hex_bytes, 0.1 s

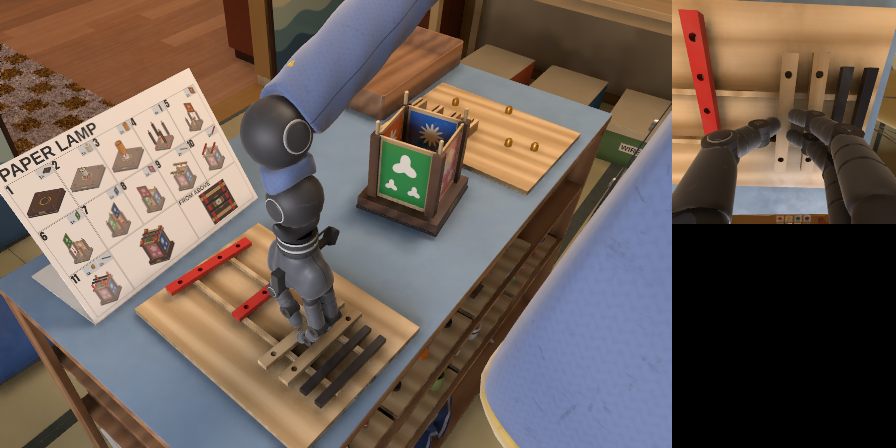R -51 744 572, 0 100 0, 74 0 -67, 8, tips 0 -16 176, 15 14 178, -15 14 178. Base. Camera 797, 0 68 74, 100 0 0

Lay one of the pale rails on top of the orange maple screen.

8007B47F4800800800F3A800800800800800800800800800800800800
